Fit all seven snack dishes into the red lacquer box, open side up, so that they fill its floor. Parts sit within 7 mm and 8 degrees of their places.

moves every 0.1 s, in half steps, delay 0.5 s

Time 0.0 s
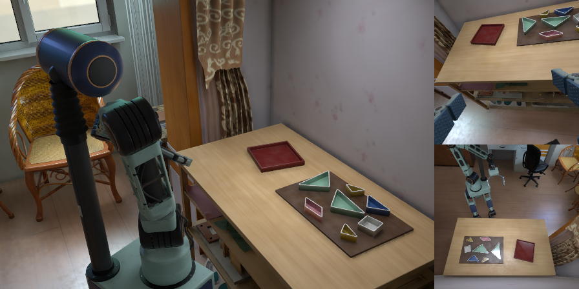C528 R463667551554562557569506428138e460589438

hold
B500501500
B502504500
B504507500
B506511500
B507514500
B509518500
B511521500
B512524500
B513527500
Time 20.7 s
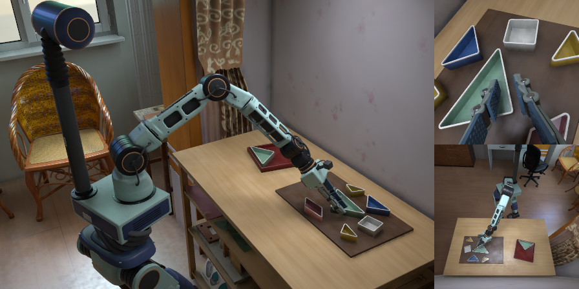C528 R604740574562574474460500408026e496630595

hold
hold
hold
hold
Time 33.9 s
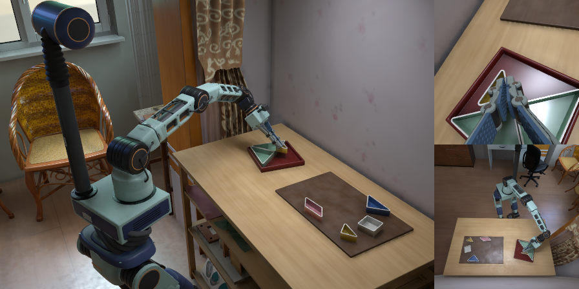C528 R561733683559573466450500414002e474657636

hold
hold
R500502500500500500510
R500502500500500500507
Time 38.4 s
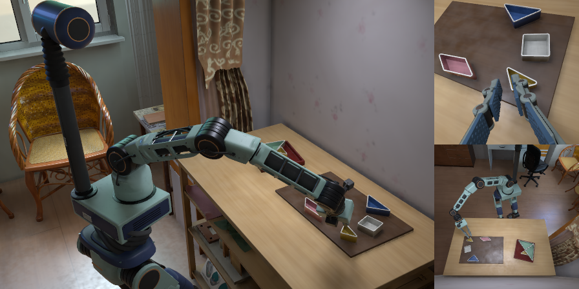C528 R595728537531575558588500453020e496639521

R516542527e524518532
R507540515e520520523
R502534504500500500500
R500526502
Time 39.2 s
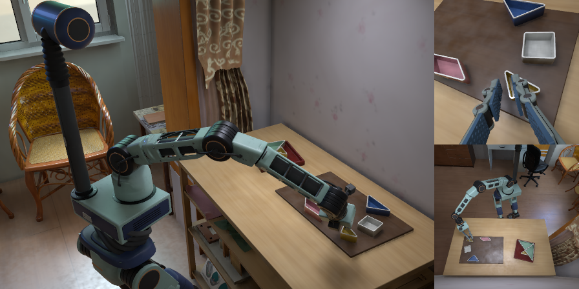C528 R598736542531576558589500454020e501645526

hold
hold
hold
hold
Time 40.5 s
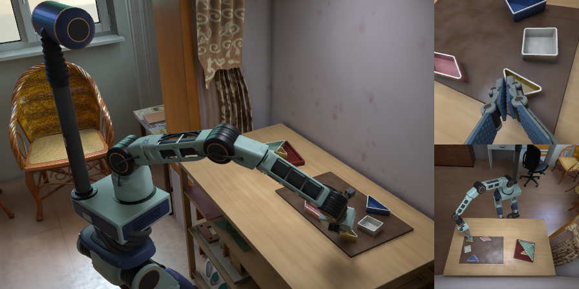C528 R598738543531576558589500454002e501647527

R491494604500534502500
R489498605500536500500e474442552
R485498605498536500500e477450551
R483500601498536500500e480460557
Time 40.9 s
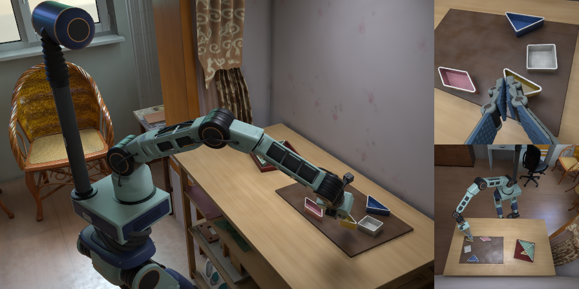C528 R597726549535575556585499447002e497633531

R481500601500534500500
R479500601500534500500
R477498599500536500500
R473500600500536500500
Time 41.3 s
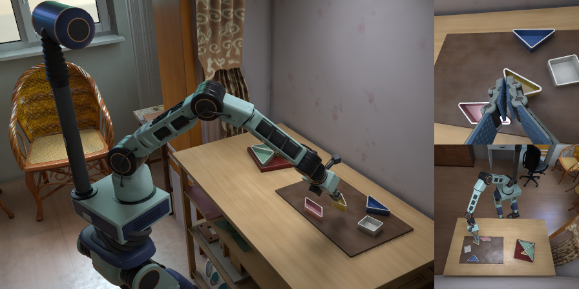C528 R596723571548575545569500427002e492618543

R469500598500534500500
R467500596500534500500
R462500594500536500500
R457500595498536500500
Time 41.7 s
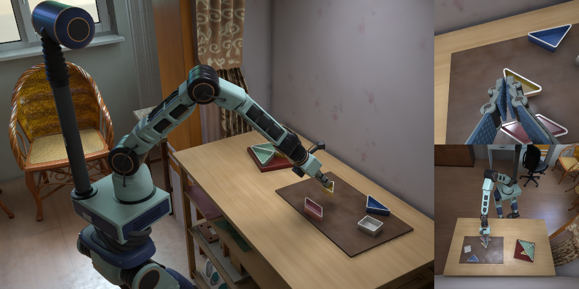C528 R592723593558575531547500412002e488611556

R454500593498536500500
R450502591500536500500
R444502588500534500500
R442500586500534500500
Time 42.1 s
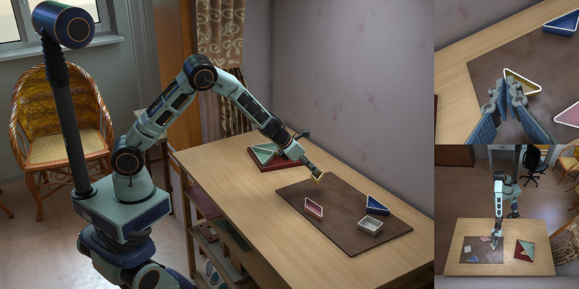C528 R586723614564575515522501403002e485609575

R440500586500536500500
R442502586500536498500
R442508584500536498500
R445514578500534500500
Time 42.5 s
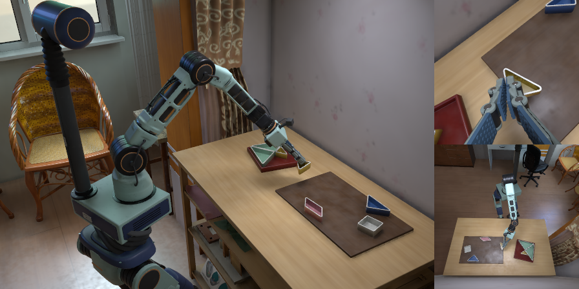C528 R575724635565576497495500400002e483612592

R456526561500526500500e498564560
R471534542500516498500
R489524519500508498500
hold
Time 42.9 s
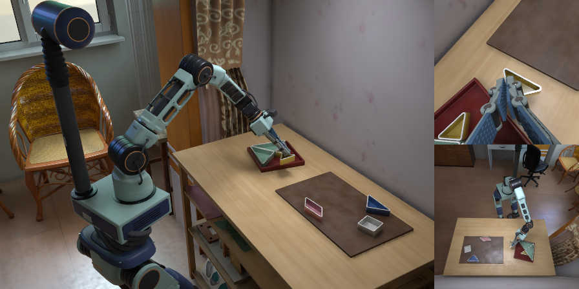C528 R562724653562576480469500405002e480620608

hold
hold
R498506500
R498514502502500502500
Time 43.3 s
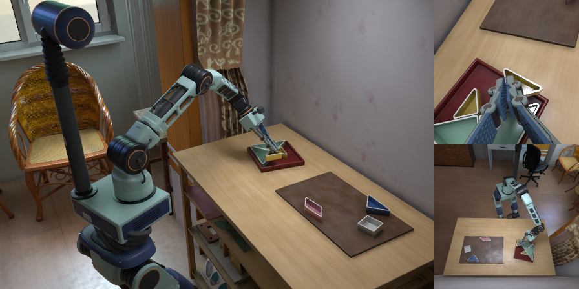C528 R553729667557576467450500413002e479633621

R500522502
R500526500
R500528500
R500528500
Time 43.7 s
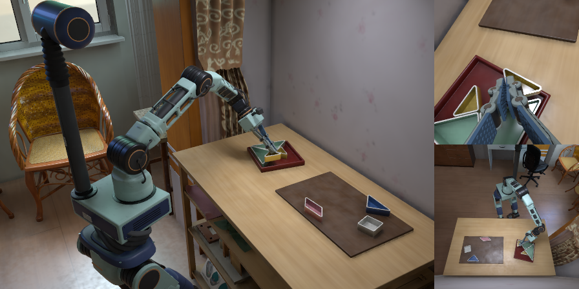C528 R552730668557576467449500414002e479634622

R500524500
R500518500
R500510500
hold
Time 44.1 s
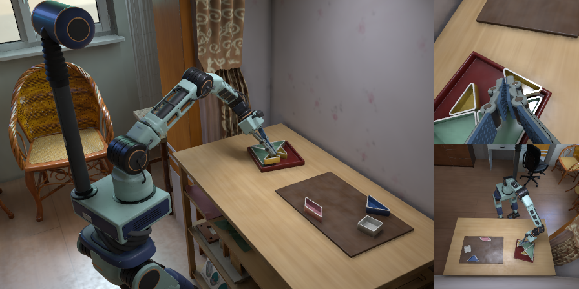C528 R552734668556576467449500414002e480636623

hold
R500502500500500500510
R500502500500500500507
hold
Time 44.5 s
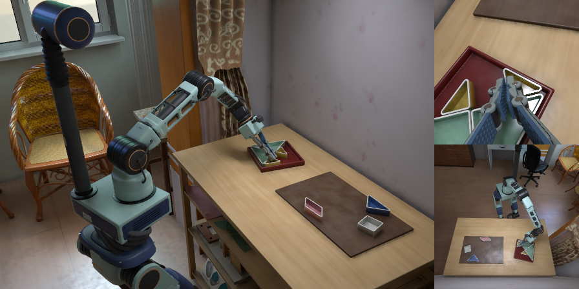C528 R552739668556576468449500414002e480639624

hold
hold
hold
R500470498
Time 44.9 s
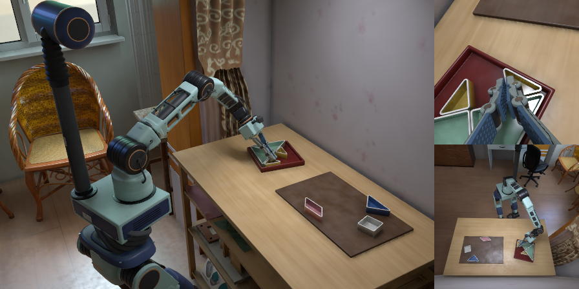C528 R552740668556576468449500414005e480639624

R503442492500502500513
R516428469500504500500
R530438444498506500500
R541456423498506500500
R546476413500506500500e519466449
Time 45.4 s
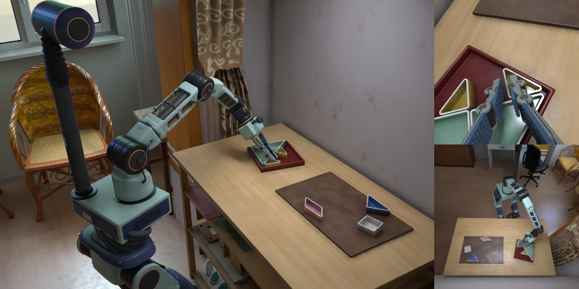C528 R552740668556576468449501414013e480639624

R550492407500508500500e523476449
R551500405498508498500e521484455
R551502405498506498500
R548504407500506500500
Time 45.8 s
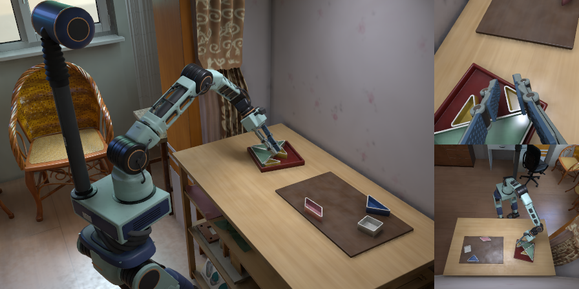C528 R556727661556576466447500415026e480630619

R551504405500508500500
R551504405498508500500
R551504405498508500500
R551504403500506498500
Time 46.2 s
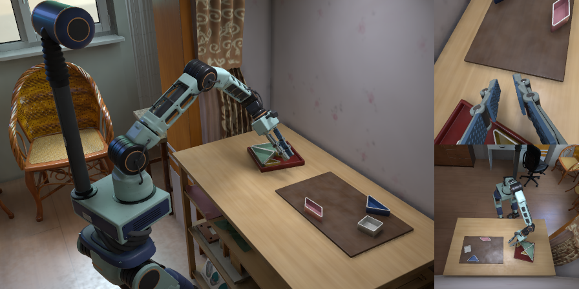C528 R566724642554575463443501418026e484624608

R548504407500506498500
R548502407498506500500
R550504407498508500500e527512456
R551504405500508498500
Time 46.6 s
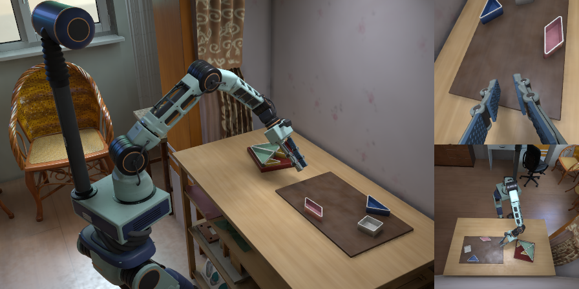C528 R577725622553575460439500421026e488622600

R551504403500506498500
R548504407500506500500
R548504407498506498500
R550504407498506498500
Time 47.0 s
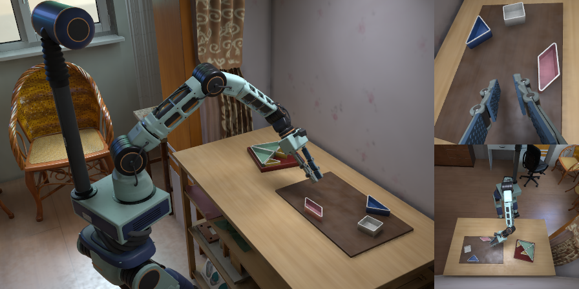C528 R588725601551574457435500424026e492623591

R548504409500506498500
R546502411500506500500
R541502423498506500500
R532502440498504498500
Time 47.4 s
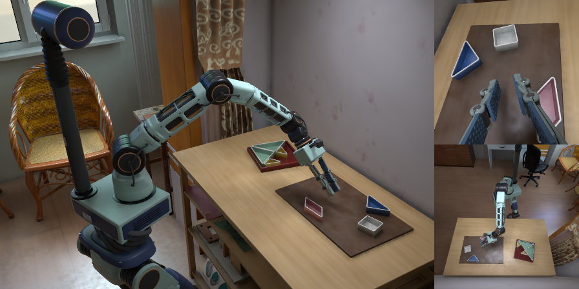C528 R599726580549574454431500428026e498626582

R518502467
hold
hold
R498500502500500500500
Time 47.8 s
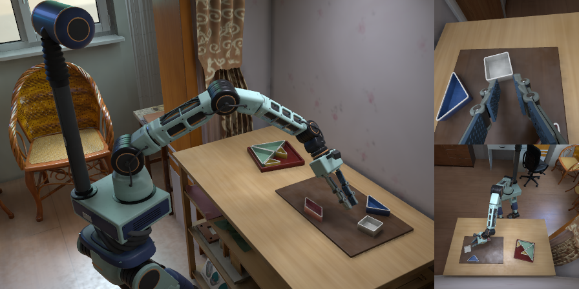C528 R609727560546574451428500431026e503632574

R502502498
R513516487
R524532476
R524542478
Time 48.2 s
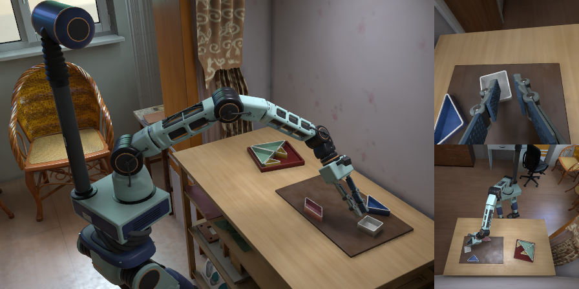C528 R614727552546573450426500432026e505636570

R513540487502498498500
R504534494
R500524498
R500514502
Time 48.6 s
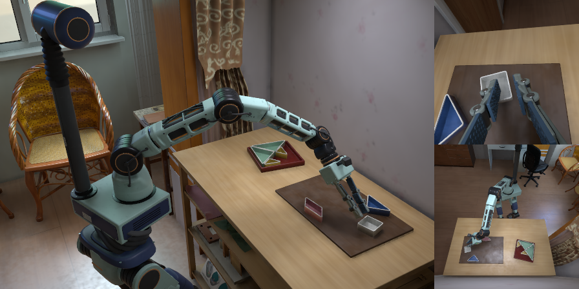C528 R615728551546573450426500432026e506638570

hold
R500500500
R500500500500500500474
hold
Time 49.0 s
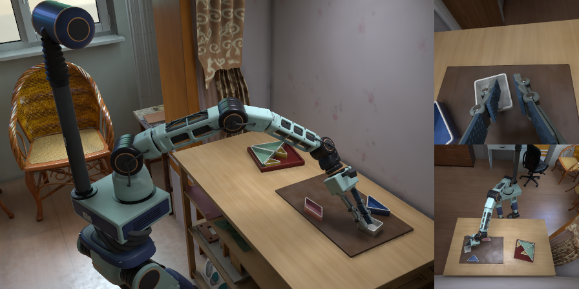C528 R618737547546573450427501432026e509645568

hold
hold
hold
hold
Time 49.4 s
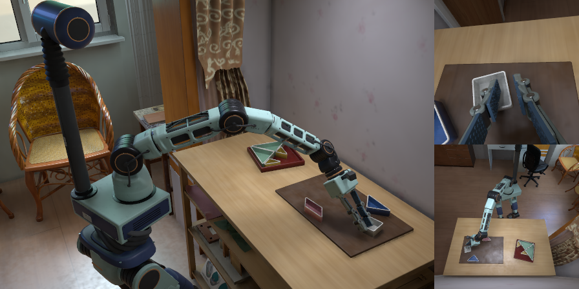C528 R618739547547573451427501432026e509646569

hold
hold
R500470500e499486492
R498440506e489464489
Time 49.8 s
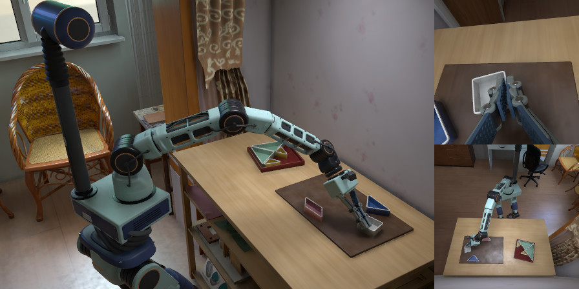C528 R618739547547573451427501432003e509646569

R486428529500490500500
R474442554500478500500
R467462574500470500500
R463482580500466502500
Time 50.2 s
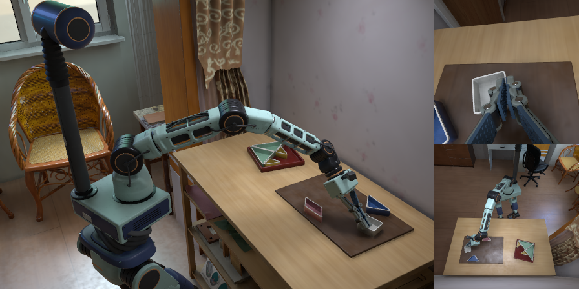C528 R618738547547573451427501432002e509646569

R460496584500462502500
R462500584500462500500
R460500584500462500500
R460502584500462502500e471468510
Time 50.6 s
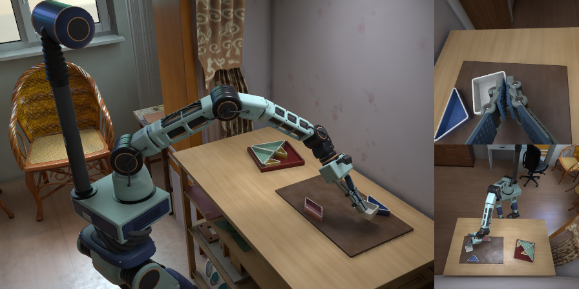C528 R614725555552573456435501424002e504633568

R462502582500464502500e476472506
R464500582502464500500
R464500584502462500500
R462502584500462502500
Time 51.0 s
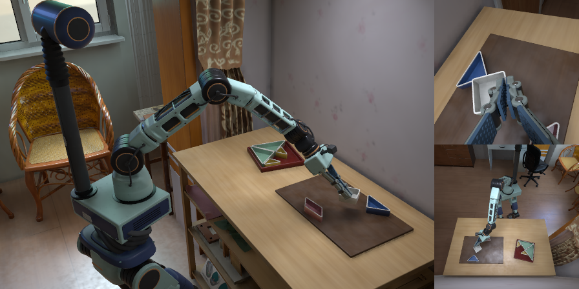C528 R606724573563573472458501409002e496621572

R464500582500462500500
R462500582502462500500
R464500582502464500500
R466500582500464500500
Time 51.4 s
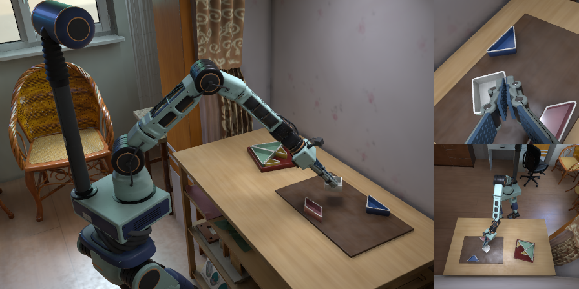C528 R598724591568573490485501401002e490614575

R466500582500462500500
R466500582500462500500
R466500584502462500500
R466500584502462500500
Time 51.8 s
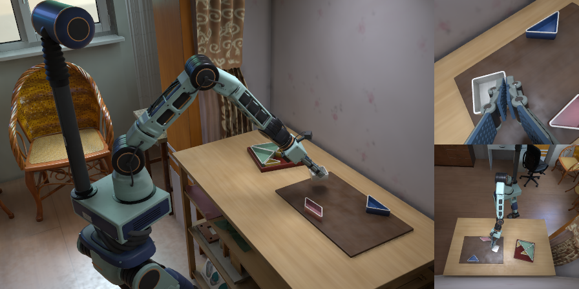C528 R590724609568573509513500401002e487611577

R468500582500462500500
R466500584500462500500
R466500584502462502500
R468500582502462500500
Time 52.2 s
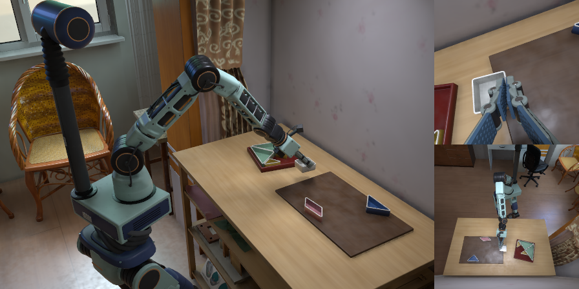C528 R582724628563573527540500408002e487610574

R468504584500462500500
R468512582500464500500
R475522566502470500500
R483532545502480500500
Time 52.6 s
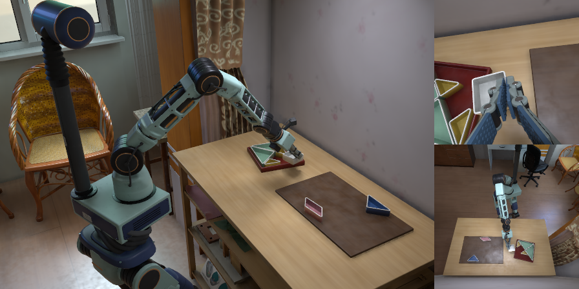C528 R575725646552573543564500423002e489613573

R492522524502490500500
R495508510
hold
hold
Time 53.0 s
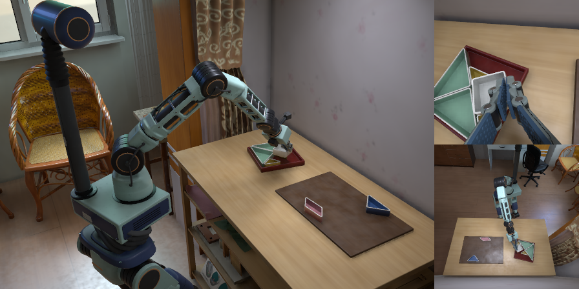C528 R568726663538574556583500444002e492617577

R500506498500498500500
R498514500
R498520500
R498524500
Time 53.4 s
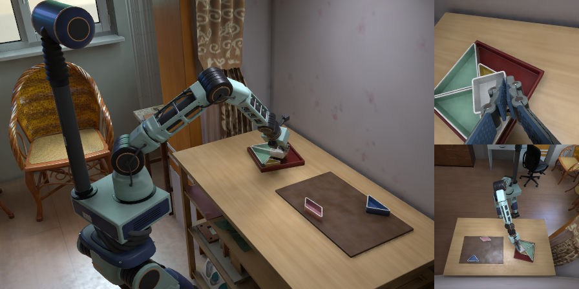C528 R566730668534573559586501449002e496622578

R500526500
R500528498
R500524500
R500518500
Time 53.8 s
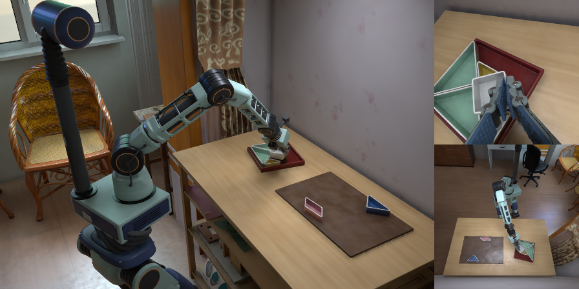C528 R566732668534573559587500450002e497623577

R500510500
hold
hold
R500500500500500500510
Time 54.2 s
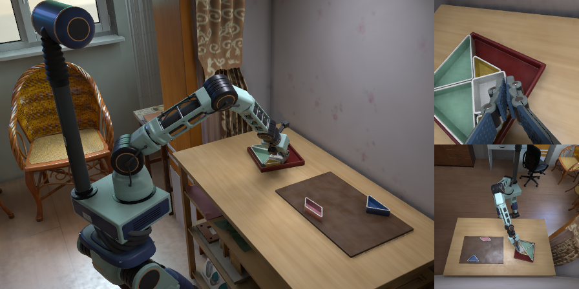C528 R566738667534573559587500450002e500628576

R500500500500500500507
hold
hold
hold
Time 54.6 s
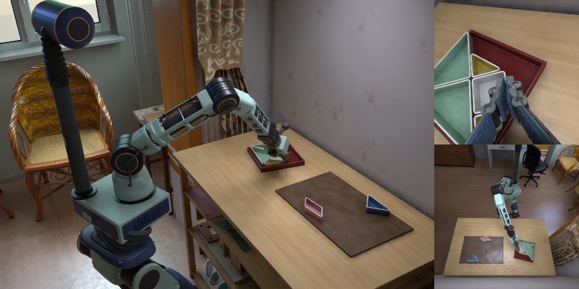C528 R566740668534573559587501450002e502630575

hold
hold
hold
hold
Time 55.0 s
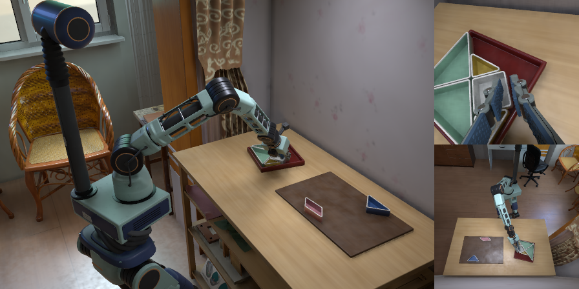C528 R566740668534573559587501450016e502630575

R500472498
R501444492500498500513
R506432468500496500500e464444496
R512438441498494502500e467450478
R518456415498492502500e479466454
R519478401498490502500e492482441
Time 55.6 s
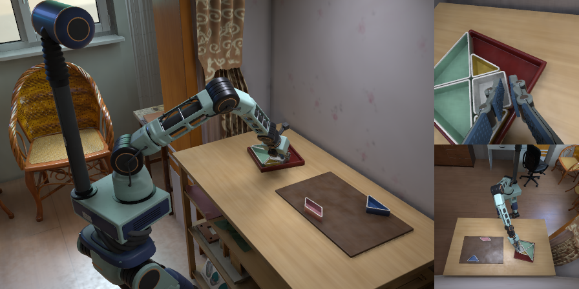C528 R566739667534573559587501450013e502630575

R521494399500490500500e500496438
R521500399500490500500e500502440
R521504397498490502500e502506444
R521506397498492502500e501504456
